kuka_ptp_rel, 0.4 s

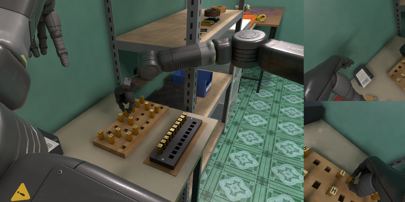R joints 100 20 -100 65 71 -52 42, 697 -83 833, 0 0 -100, 98 21 0, 4, tips 15 33 124, 16 59 126, 6 44 74, -10 41 66, -22 39 59. L joints 116 27 -67 72 69 -97 40, 621 162 1133, 0 0 -100, -100 0 0, 96, tips 15 12 123, 21 -106 124, 4 -106 125, -13 -107 122, -28 -104 102. Torso joints 191. Base. Camera 139 345 1283, 60 -61 -51, -73 -68 -5

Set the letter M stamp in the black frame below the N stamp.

R: PTP_REL {A1 -0.23, A2 -0.10, A3 0.01, A4 -0.25, A5 -0.09, A6 0.17, A7 -0.08}
R: GRIP(0.0)
R: SET_thumb({thumb_x 1.2, thumb_y 6.5, thumb_z -1.5})
R: SET_index({index_x 0.6, index_y -7.6, index_z -2.2})
R: SET_middle({middle_x 0.0, middle_y -0.1, middle_z -1.8})
R: SET_ring({ring_x 0.1, ring_y 0.0, ring_z -1.5})
R: SET_little({little_x 0.8, little_y 0.0, little_z -2.0})
L: PTP_REL {A1 -0.01, A2 -0.03, A3 -0.01, A4 -0.06, A5 -0.01, A6 0.02, A7 -0.03}
